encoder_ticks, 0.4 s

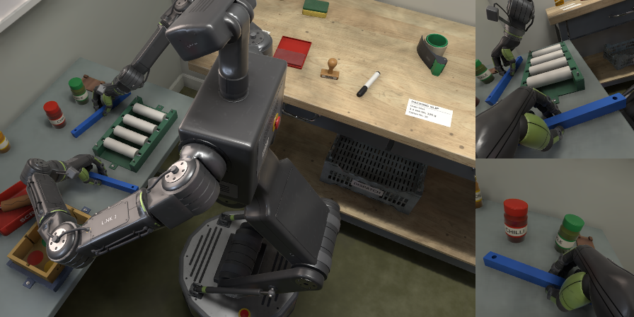R joints 85 38 -122 93 -154 43 -54, 581 -171 18, 17 32 -93, 93 -37 4, 14, tips 15 35 123, 22 64 126, 3 65 124, -10 40 66, -21 39 60. L joints 58 32 -73 73 110 -70 -53, 444 87 22, -35 -8 -93, -7 100 -6, 13, tips 15 -37 123, 23 -65 126, 5 -65 126, -10 -40 66, -22 -39 59. Torso joints 414. Base. Camera -201 628 1147, 19 -55 -81, -95 -32 0
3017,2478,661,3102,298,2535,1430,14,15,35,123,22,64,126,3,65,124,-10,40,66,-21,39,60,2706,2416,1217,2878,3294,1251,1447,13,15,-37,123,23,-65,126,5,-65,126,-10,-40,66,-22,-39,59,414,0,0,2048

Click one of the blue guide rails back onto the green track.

3020,2479,660,3104,300,2536,1428,0,14,43,120,22,58,124,3,63,124,-10,40,66,-21,39,60,2761,2459,1219,2987,3302,1261,1571,16,13,-25,126,22,-57,124,3,-53,125,-10,-40,66,-21,-38,59,413,0,0,2048
